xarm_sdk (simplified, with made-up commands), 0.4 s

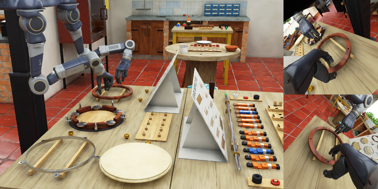R 323 63 78, 0 0 -100, 23 97 0, 58, tips 15 10 124, 24 83 126, 7 83 125, -10 40 66, -21 39 59. L 364 309 65, 0 0 -100, 22 98 0, 34, tips 15 -23 124, 24 -72 125, 6 -72 125, -10 -41 66, -21 -39 60. Base. Camera 866 -1592 654, -18 93 -33, 98 19 -1
right.set_servo_cartesian([323.2, 63.5, 77.7, -179.9, 0.2, 166.9])
right.set_gripper_position(509)
right.move_thumb(15.2, 10.3, 124.4)
right.move_index(23.9, 83.1, 125.7)
right.move_middle(6.6, 82.5, 125.1)
right.move_ring(-9.9, 39.9, 65.9)
right.move_little(-21.4, 39.0, 59.3)
left.set_servo_cartesian([363.6, 308.5, 65.1, -179.9, 0.1, 167.5])
left.set_gripper_position(303)
left.move_thumb(15.2, -22.5, 124.3)
left.move_index(23.7, -71.7, 125.4)
left.move_middle(6.4, -71.8, 125.2)
left.move_ring(-10.0, -40.6, 66.1)
left.move_little(-21.2, -39.0, 60.0)
base.move(0.0, 0.0, 0.0)

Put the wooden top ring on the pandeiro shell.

right.set_servo_cartesian([311.1, 78.0, 65.5, -180.1, 0.1, 167.3])
right.set_gripper_position(512)
right.move_thumb(14.5, 9.6, 124.4)
right.move_index(23.9, 83.7, 125.6)
right.move_ring(-9.9, 39.9, 65.7)
right.move_little(-20.7, 39.1, 58.8)
left.set_servo_cartesian([363.3, 308.4, 65.4, -180.0, 0.1, 167.6])
left.set_gripper_position(301)
left.move_thumb(15.4, -22.5, 124.3)
left.move_index(23.6, -71.8, 125.4)
left.move_middle(6.4, -71.3, 125.1)
left.move_little(-21.0, -39.0, 60.1)
